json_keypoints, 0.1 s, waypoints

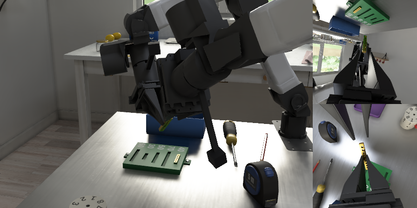R 376 -69 119, -27 59 -76, 91 42 0, 8. L 356 -23 142, 37 -79 -49, 91 42 2, 24. Camera 320 600 375, 10 -94 -32, -99 -11 0
{"right": {"points": [409.2, -140.1, 210.0, 363.7, -75.0, 119.1, 389.1, -63.1, 119.1]}, "left": {"points": [311.8, 71.6, 201.5, 376.0, -13.8, 142.6, 336.2, -32.0, 141.8]}}

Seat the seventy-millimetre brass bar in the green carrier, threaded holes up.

{"right": {"points": [409.5, -140.0, 209.4, 367.4, -73.2, 118.5, 385.5, -64.7, 118.6]}, "left": {"points": [315.7, 63.6, 194.5, 380.6, -22.7, 137.7, 340.7, -40.9, 136.8]}}
